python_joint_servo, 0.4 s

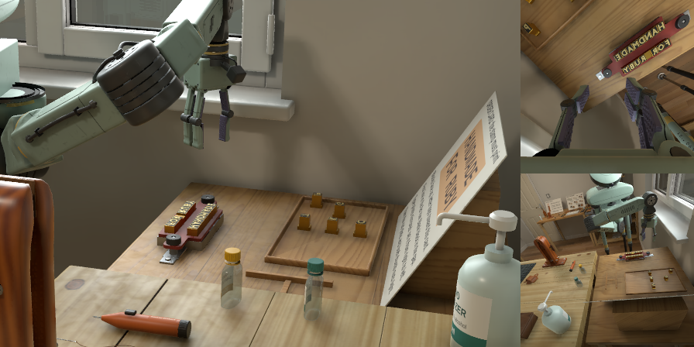R joints 44 116 -64 117 -55 99 129, 557 146 155, 0 0 -100, -74 -67 0, 60. Torso joints 574. Base. Camera 635 -1395 585, 1 95 -31, 100 0 4
arm.servo_j([0.768, 2.020, -1.113, 2.035, -0.961, 1.732, 2.257])
arm.gripper.move(0.060)
torso.move(0.574)
base.move(0.000, 0.000, 0.000)

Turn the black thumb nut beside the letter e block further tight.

finish()
